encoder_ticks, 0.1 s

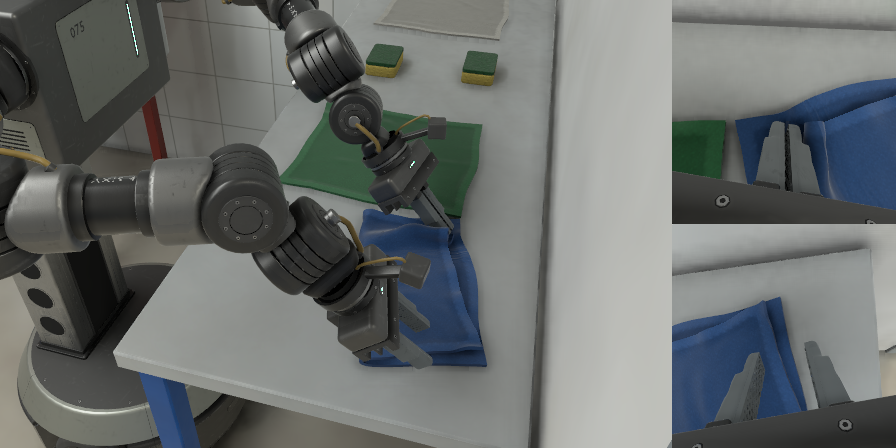R joints 103 47 -102 75 -51 5 -69, 731 -368 877, 57 25 -78, 24 -96 -14, 38. L joints 104 -22 -118 46 -55 -5 -30, 724 -125 851, 66 -10 -74, -22 -97 -6, 2. Torso joints 552. Camera 772 -848 1446, -21 74 -64, 96 28 0
3219,2581,892,2907,1465,2101,1267,38,3229,1798,701,2566,1427,1987,1708,2,552

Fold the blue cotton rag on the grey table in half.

3219,2581,892,2907,1465,2101,1267,38,3237,1801,709,2577,1410,1978,1728,0,551
